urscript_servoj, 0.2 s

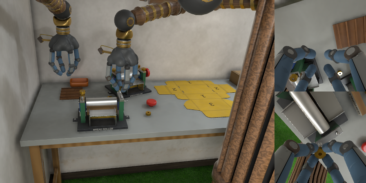R joints -19 85 -101 87 85 -78 -163, 416 344 177, 0 0 -100, 0 -100 0, 19, tips 0 -20 178, 19 0 179, 0 19 178, -19 0 178. L joints 73 95 -110 96 93 -69 -138, 631 558 190, 1 0 -100, 94 35 1, 34, tips 0 26 178, 27 0 179, 0 -27 178, -26 0 179. Torso joints 413. Base. Camera -489 649 594, 84 -35 -41, -36 -93 6
servoj([-0.3232, 1.4881, -1.7628, 1.5266, 1.4909, -1.3688, -2.8464]) # right
rq_move(230) # right
set_thumb([0.000, -0.020, 0.178]) # right
set_index([0.019, 0.000, 0.179]) # right
set_middle([0.000, 0.019, 0.178]) # right
set_ring([-0.019, 0.000, 0.178]) # right
servoj([1.2745, 1.6655, -1.9218, 1.6757, 1.6263, -1.2038, -2.4081]) # left
rq_move(211) # left
set_thumb([0.000, 0.026, 0.178]) # left
set_index([0.027, 0.000, 0.179]) # left
set_middle([0.000, -0.027, 0.178]) # left
set_ring([-0.026, 0.000, 0.179]) # left
set_torso([0.413])
set_base([0.000, 0.000, 0.0000])

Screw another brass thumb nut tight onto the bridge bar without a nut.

servoj([-0.3270, 1.4772, -1.7691, 1.5169, 1.4822, -1.3655, -2.8485]) # right
rq_move(249) # right
set_thumb([0.000, -0.004, 0.170]) # right
set_index([-0.005, 0.001, 0.163]) # right
set_middle([0.000, -0.003, 0.164]) # right
set_ring([0.005, -0.001, 0.164]) # right
servoj([1.2750, 1.6650, -1.9219, 1.6751, 1.6265, -1.2037, -2.4091]) # left
set_index([0.027, 0.001, 0.179]) # left
set_ring([-0.026, -0.001, 0.178]) # left
